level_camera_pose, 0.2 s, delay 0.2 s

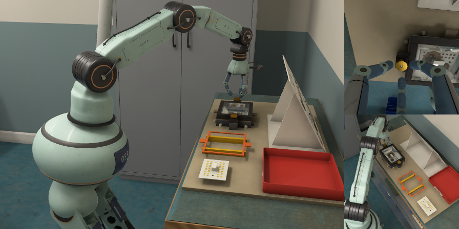R 291 520 1756, 0 100 0, -60 1 -80, 40, tips 0 -28 146, 24 14 147, -24 14 147. Base. Camera 617, 0 33 94, 100 -1 0
R573630689500600500440501420040t500500500i500500500m500500500 B500500500

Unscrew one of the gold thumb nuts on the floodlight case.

R573634689501600500440501420040
